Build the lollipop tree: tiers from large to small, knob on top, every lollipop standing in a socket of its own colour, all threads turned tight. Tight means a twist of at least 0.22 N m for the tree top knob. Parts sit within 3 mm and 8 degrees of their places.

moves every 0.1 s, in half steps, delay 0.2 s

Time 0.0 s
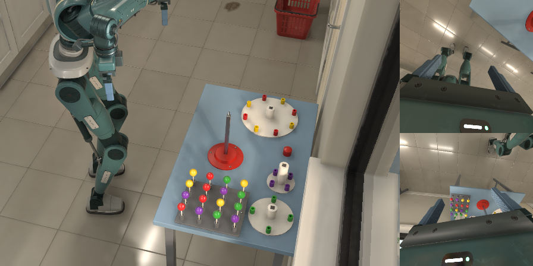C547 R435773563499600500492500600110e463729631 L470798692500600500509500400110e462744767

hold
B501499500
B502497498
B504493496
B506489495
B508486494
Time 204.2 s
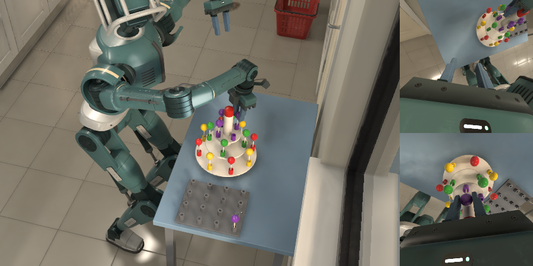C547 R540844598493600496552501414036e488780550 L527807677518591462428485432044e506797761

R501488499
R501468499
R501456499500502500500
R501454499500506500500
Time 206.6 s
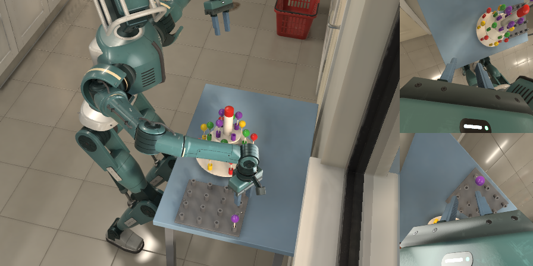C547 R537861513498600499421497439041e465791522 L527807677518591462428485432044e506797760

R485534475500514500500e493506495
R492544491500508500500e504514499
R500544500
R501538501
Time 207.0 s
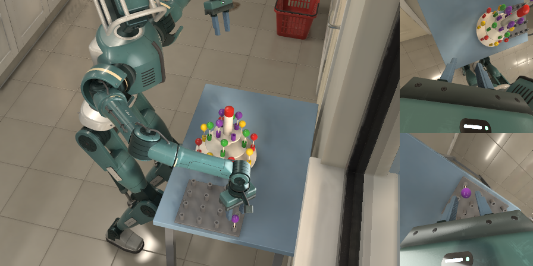C547 R533870507497600499414497449041e463795520 L527807677518591462428486432044e506797760

R500524500
R500510500
hold
hold
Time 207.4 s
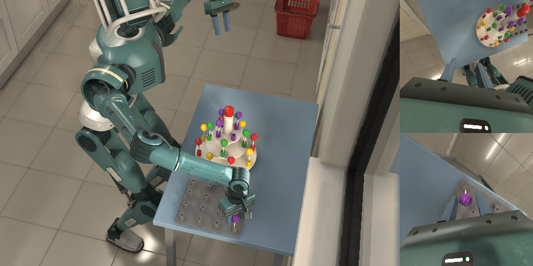C547 R533876508498600499414497449041e464797521 L527807677518591462428486432044e506797760

R500500500500502500460
hold
hold
hold
hold
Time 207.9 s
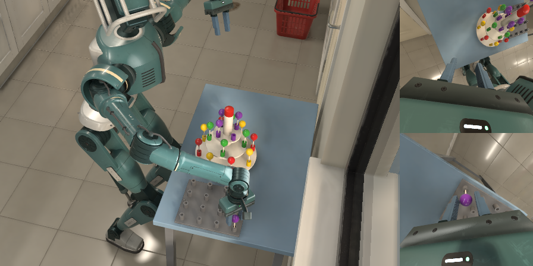C547 R533876508498600499414497449028e464797521 L527807677518591462428486432044e506797760

hold
R500488500
R500468500
R501454501
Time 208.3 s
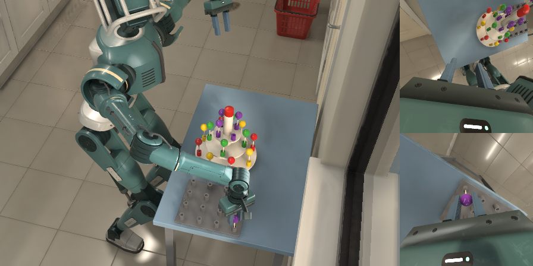C547 R533875508498600499414497449025e464797521 L527807677518591462428486432044e506797760

R501454507
R500454524
R501452551
R501454578
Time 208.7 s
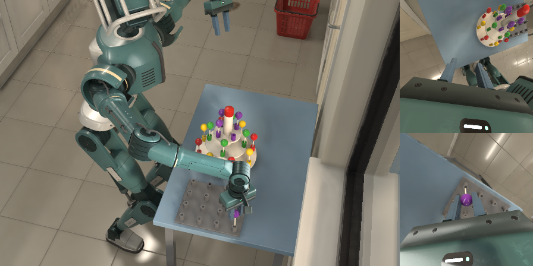C547 R534866509498600499414497450025e462792520 L527807677518591462428485432044e506797760

R500454592
R502456596e507462513
R501458599
R503458601
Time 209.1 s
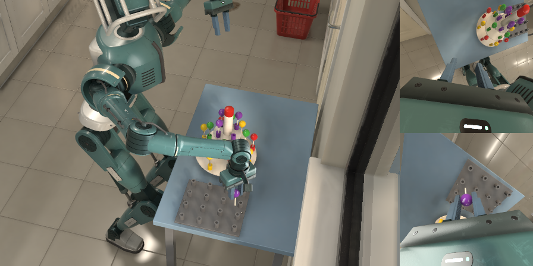C547 R534856526498600498414497450025e462785522 L527807677518591462428485432044e506797760

R501458599
R500456600
R501458602
R501460599
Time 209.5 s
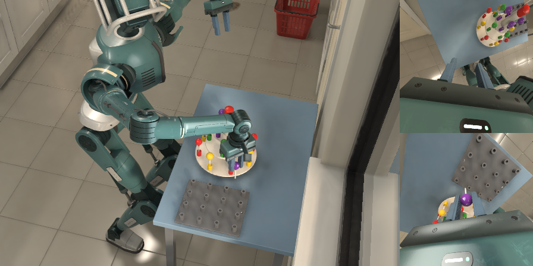C547 R534846548498600498413497450025e465778526 L527807677518591462428486432044e506797760

R501458599
R502462593e529468544
R502468585
R501478569
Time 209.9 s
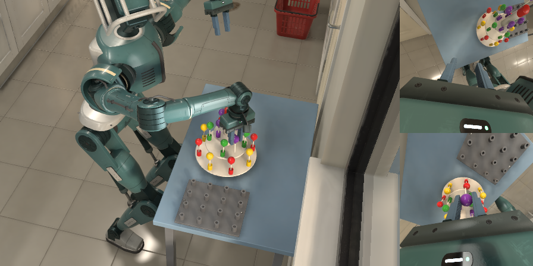C547 R535837570498600498413498450025e472771535 L527807677518591462428486432044e506797760

R501492548
R500506527
R500518511
R501518501
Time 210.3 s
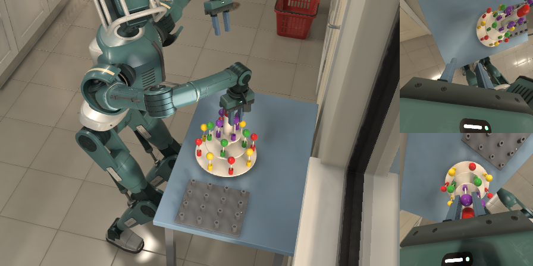C547 R535834583499600498413498450025e476769541 L527807677518591462428486432044e506797760

R501510499
hold
hold
R500504500500498508500
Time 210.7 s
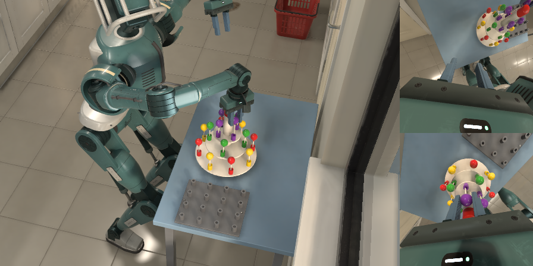C547 R536836584499600498413498450025e476770540 L527807677518591462428486432044e506797760

R501508501499498514500
R503512503
R501514501
R500520500
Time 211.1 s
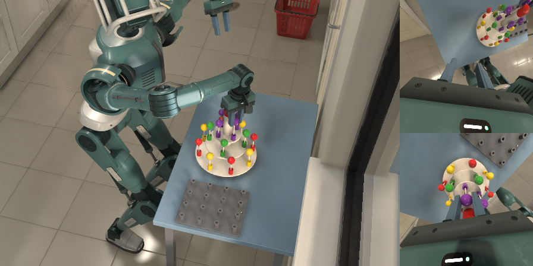C547 R536838584492600498414492449025e479771542 L527807677518591462429485432044e506797760

R499526499
R500524500
R500516500
R500510500
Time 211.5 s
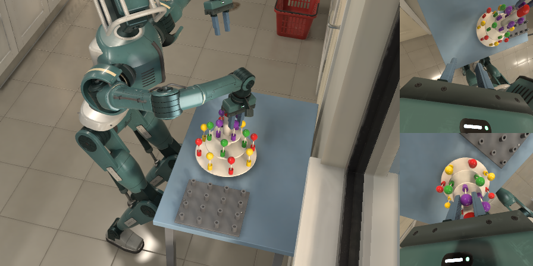C547 R536842584492600498414492449025e480773542 L527807677518591462428485432044e506797760

hold
hold
R500502500500500500511
hold
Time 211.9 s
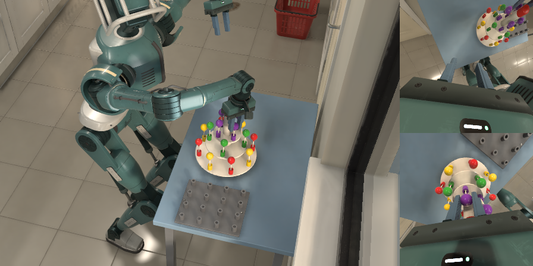C547 R536844584493600498414492449025e480774542 L527807677518591462428486432044e506797760

hold
hold
R500488500
R501470501
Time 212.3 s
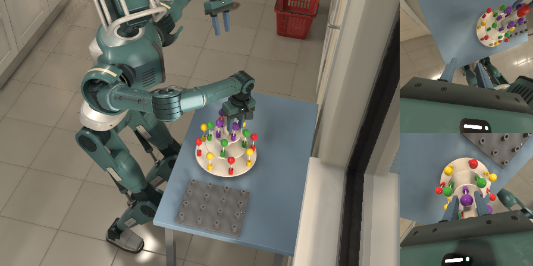C547 R536844584493600498414492449036e480774542 L527807677518591462428485432044e506797760

R503454500
R506446497
R507442480
R510440455
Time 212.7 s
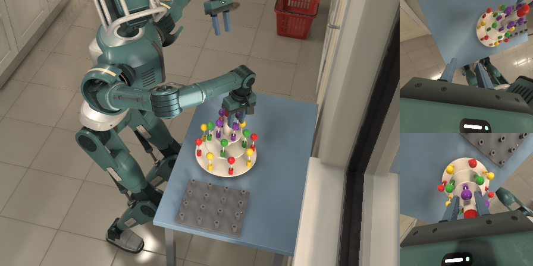C547 R536835584493600498414493449036e479771543 L527807677518591462428485432044e506797760

R513444437500500500526
R514452430
R513466437
R511486447
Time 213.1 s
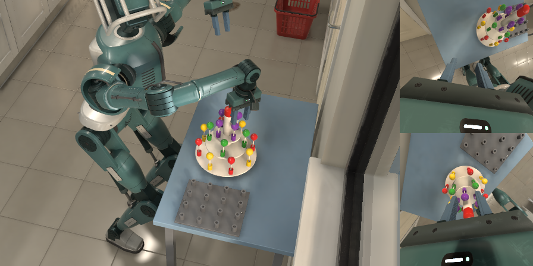C547 R539823572492600498414493449050e475768540 L527807677518591462428486432044e506797760

R507506464
R504518480
R502518493e500500500
hold
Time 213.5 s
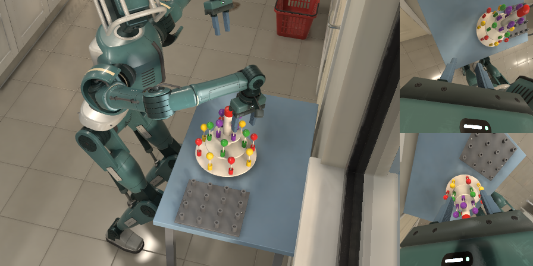C547 R541823564492600498414492449062e474770538 L527807677518591462428486432044e506797760

hold
R500500500
hold
hold
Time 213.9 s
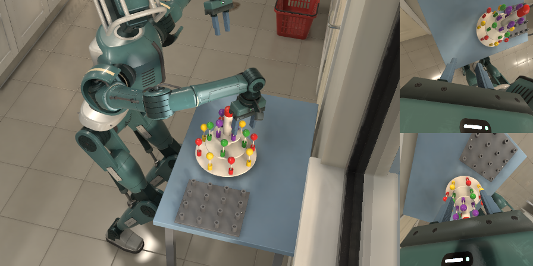C547 R541824563492600498414492449062e474769539 L527807677518591462428485432044e506797760

hold
hold
hold
hold
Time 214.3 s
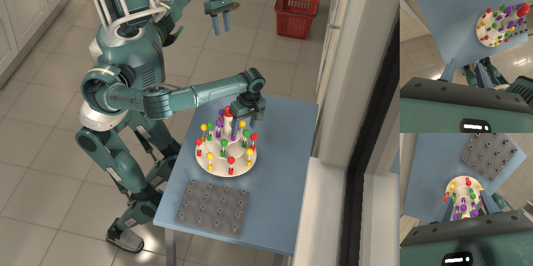C547 R541824563492600498414492449062e474769539 L527807677518591462428486432044e506797760

hold
hold
hold
hold
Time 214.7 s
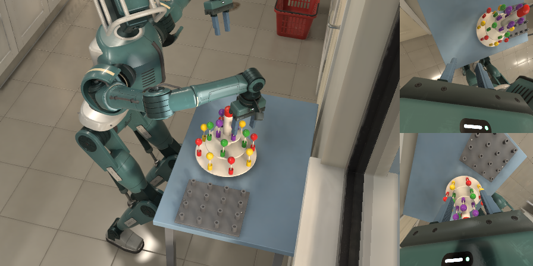C547 R541824563492600498414492449062e474769538 L527807677518591462428486432044e506797760

done
